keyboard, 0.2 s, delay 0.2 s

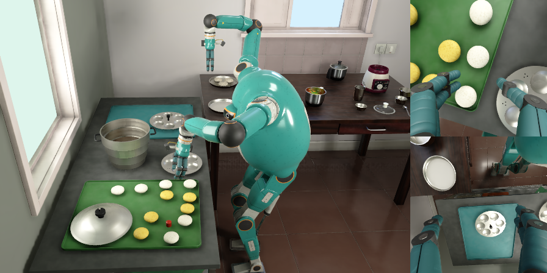R 36 716 2019, 0 100 0, 5 0 -100, 126, tips 0 -75 146, 12 74 147, -12 74 147. L -108 972 1353, -25 96 -13, -30 5 95, 64, tips 0 41 145, 12 -40 146, -12 -40 147. Base. Camera 1046, 1 51 86, 100 -2 0

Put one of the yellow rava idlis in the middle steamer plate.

L> d12 f1 s43 k1 q6
